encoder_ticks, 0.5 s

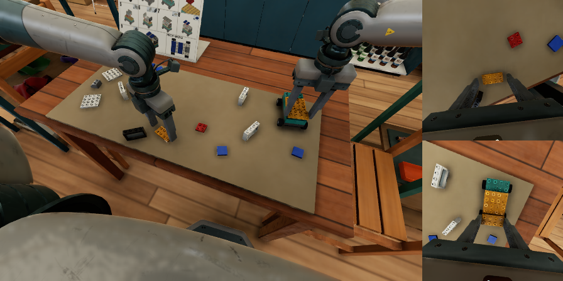R joints 109 33 -111 109 -79 75 66, 568 -143 84, 0 0 -100, 11 -99 0, 63. L joints 108 56 -116 138 89 -75 55, 418 265 41, 0 0 -100, -42 -91 0, 82. Torso joints 553. Base. Camera 123 20 514, 52 15 -84, 27 -96 0
3283,2420,783,3287,1152,2898,2796,63,3279,2689,729,3619,3056,1190,2673,82,553,0,0,2048

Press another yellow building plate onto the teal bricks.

3275,2418,780,3285,1145,2892,2797,53,3279,2689,729,3619,3056,1190,2673,82,553,0,0,2048
